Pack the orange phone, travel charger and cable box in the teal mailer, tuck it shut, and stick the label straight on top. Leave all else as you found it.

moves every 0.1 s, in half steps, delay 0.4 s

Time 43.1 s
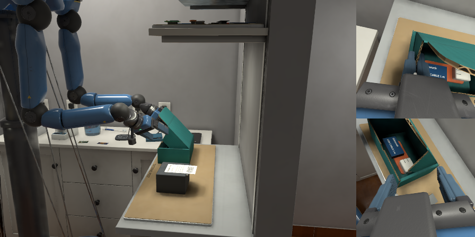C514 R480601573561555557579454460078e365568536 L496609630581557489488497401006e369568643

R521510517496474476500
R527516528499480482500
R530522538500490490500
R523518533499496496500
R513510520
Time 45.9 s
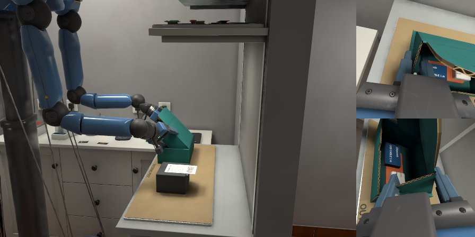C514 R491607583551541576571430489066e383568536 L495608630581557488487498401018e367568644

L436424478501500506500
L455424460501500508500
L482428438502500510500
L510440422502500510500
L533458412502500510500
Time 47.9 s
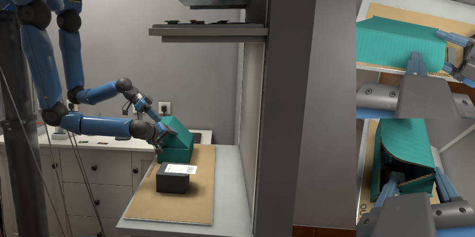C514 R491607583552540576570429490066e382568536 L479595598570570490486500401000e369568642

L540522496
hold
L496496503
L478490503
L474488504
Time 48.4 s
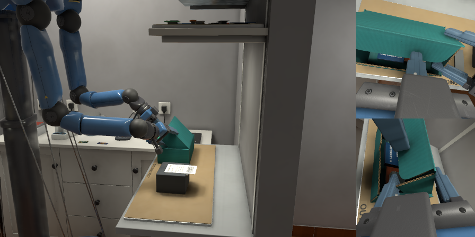C514 R492607583552540575571430489066e383568536 L487605596570571490486500401000e376568639

L480488503
L490492502
hold
hold
R498502500498498500510
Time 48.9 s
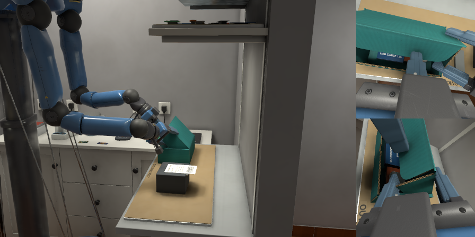C514 R492607583552540575571430488066e383568536 L485604597570571490486500401000e373568640

hold
hold
hold
R500498500498498500500 L500500502
R498498498495494505500 L500502502
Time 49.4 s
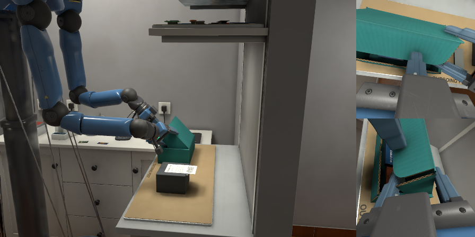C514 R491607583552540575571431488066e383568536 L484604597570571490486500401000e373568641

R495500495490488512500 L498504500
R495500493486484516500 L498506500
R495500493485484519500 L498508500500502500500
R493502491483482521500 L498510500
R491504491483482521500 L498512500
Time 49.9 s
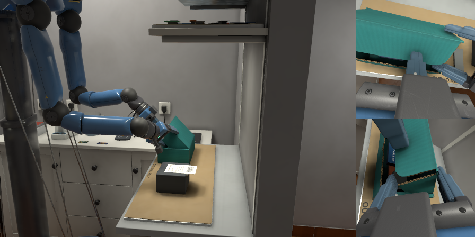C514 R490607583546546576574433495076e385567536 L483603597570571490486500401000e372568641

R491504491483482519500 L500512500
R491504491483482519500 L498514500
R491504491483482519500 L496518499500502500500
R489506494482482517500 L496522499
R489508496482482513500 L496524501
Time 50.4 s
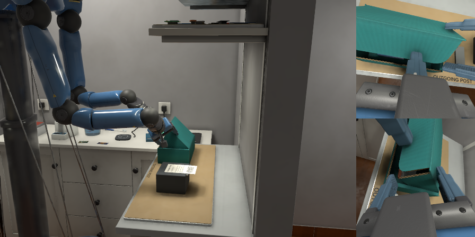C514 R488607580521566572584450520077e395565536 L483606597570570489485500401000e371568641

R491512495483484511500 L494526501
R491514497485486508500 L494526501
R490514498486488504500 L492524501
R492518499488492498500 L490518502
R492524501491494491500 L486510500
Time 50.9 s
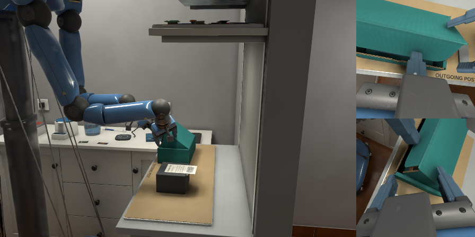C514 R486608578503577563585465539076e404563537 L481612597570570489484500401000e370568642

R492528501492496489500 L482504503
R492530501494496489500 L480502503
R494530501494498489500 L484502502
R496528501494498489500 L490504502
R496524501496498490500 L494504503
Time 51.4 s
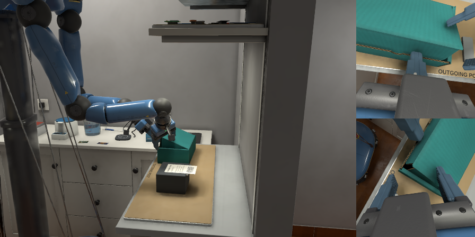C514 R484613578502583555581466549076e403563539 L477616598570570488484499401000e367568644

R498520500499500492500
R498514502
R498510502
R500510502
R500510502
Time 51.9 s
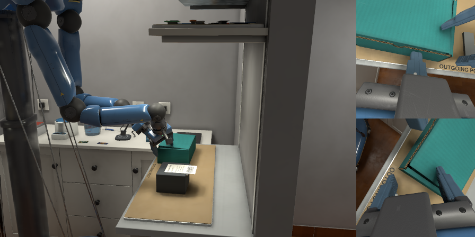C514 R483620578510585552576460551076e398565539 L475617598570570489484500401000e365568645

hold
hold
R498498500 L494498501
R498486500 L484494500500502502500
R498466500 L472484500498502502500
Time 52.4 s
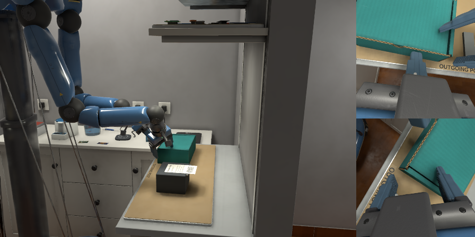C514 R483621578510585552576459551076e398565539 L475617598570570489484500401000e365568645

R496448499502504502500 L467476495495502505500
R484432486509514503500 L482468474486506512500
R471420472515524504500 L507460454479510520500
R464420465519530505500 L522458444475512522500
R462424463523530506500 L525458441473512522500
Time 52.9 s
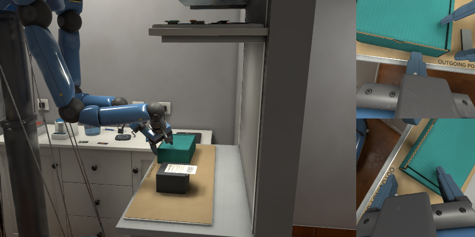C514 R482615577510585552577460550076e397565538 L470614598568572486483497401000e361568647

R462426463524530508500 L526458443473512522500
R462426465524530510500 L526458445473512522500
R460428466524528510500 L526458445473512522500
R460428466526528510500 L528456445473512522500
R460428466526526510500 L528456445473512520500
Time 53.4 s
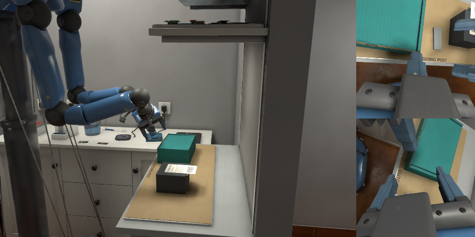C514 R472591567522574563590459517076e383568536 L475601582549578460476468408000e373568641

R462428463528524512500 L528456443471512521500
R462428463528524512500 L528456445471512523500
R460428464528524512500 L528454445473512520500
R460428464528522514500 L526454445473512520500
R462428463530520513500 L526454447471512521500
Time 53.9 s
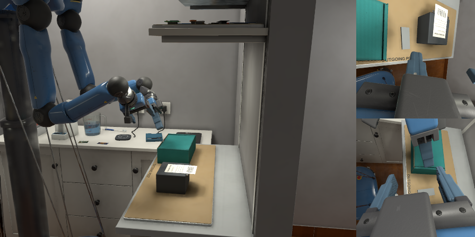C514 R462573559531562572594467488076e373568536 L482591568529573438475443422000e392564634

R462428465530520513500 L528454449473512520500
R462430465530518513500 L527454449473510518500
R469440470526514512500 L522462458476508516500
R477456479520510509500 L515472469483506511500
R488476490511504504500 L508484485491504505500
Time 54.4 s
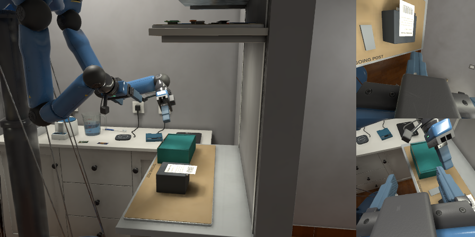C514 R450552548541545579591488459076e369568538 L490577552505555416482418445000e411555628

R495492497
hold
R500498500500500500500
L500500500
R500500500
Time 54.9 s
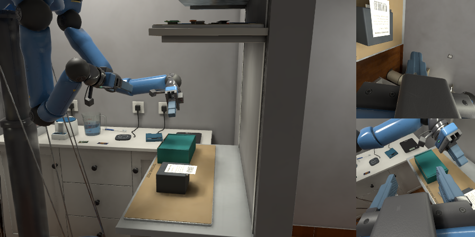C514 R446544543544538582588498453076e371568538 L493572546498545411486412455000e419550625

B504499500
B511497500
B518495500
B524493500
B528492500
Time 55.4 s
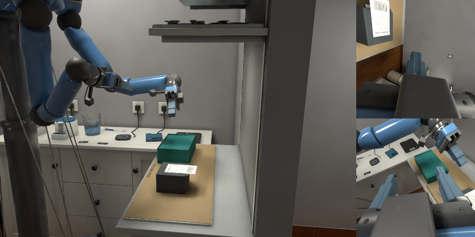C514 R446544543544538582588498453076e371568538 L494572546498545411486412455000e420550625

B531492500
B532492500
B530492500
B527492500
B523494500
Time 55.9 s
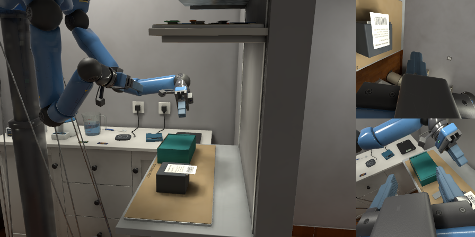C514 R460544540544538582588498453076e385568535 L508572543498545411486412455000e433550622

B517495500
B510497500
hold
hold
hold
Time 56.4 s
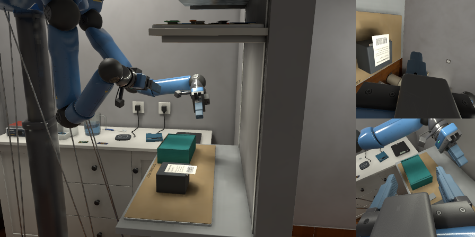C514 R475544537544538582588499453076e399568532 L522572540498545411486412455000e447550619

hold
hold
hold
hold
hold
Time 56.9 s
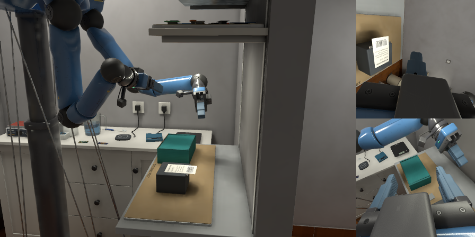C514 R474544537544538582588498453076e400568532 L522572540498545411486412455000e448550619

hold
hold
R498500500 L498500500
R500508500e500508500 L500508500e500508500
R502518500e500520500 L502518500e500520500
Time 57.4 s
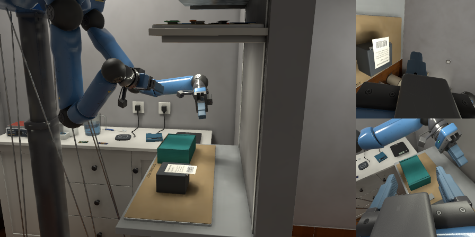C514 R476544537544538582588499453076e400568532 L523572540498545411486412455000e448550619

R502528500e502530500 L502530500e500530500
R500538500e500536500 L500538500e500538500
R498548500e496540503 L498546500e500542500
R498552500e495542505 L498552500e500542500
R500544500e498540502 L500546500e500542500
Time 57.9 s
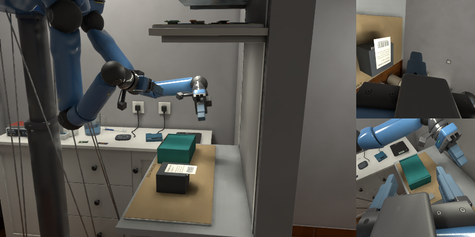C514 R475548537544538582588498453076e400572532 L523576540498545411486412455000e448553619

R500540500e500540500 L500538500e500540500
R500540500e500540500 L500538500e500540500
R500538500e502540500 L500538500e500540500
R500538500e502540500 L500538500e500540500
R498538500e500540500 L500538500e500540500
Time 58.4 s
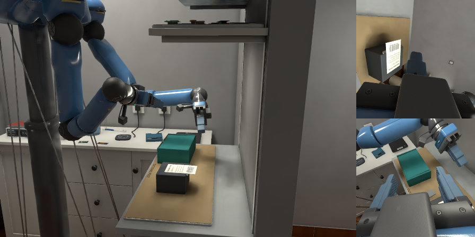C514 R475561537544538582588498453076e399583532 L522589540498545411486412455000e448565619

R498540500e500540500 L500540500e500540500
R500538500e502540500 L500538500e500540500
R500538500e502540500 L500536500e500540500
R500540500e500540500 L500540500e500540500
R500538500e500540500 L500540500e500540500
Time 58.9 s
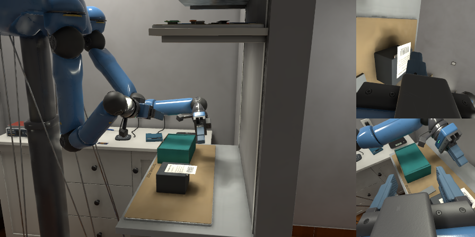C514 R475572537544538582588498453076e399594532 L523600540498545411486412455000e448576619

R500536500e502540500 L500536500e500540500
R500540500e500540500 L500538500e500540500
R500540500e500540500 L498540500e500540500
R498534500e502540498 L498534500e500540500
R498524500e507540495 L500526500e500540500
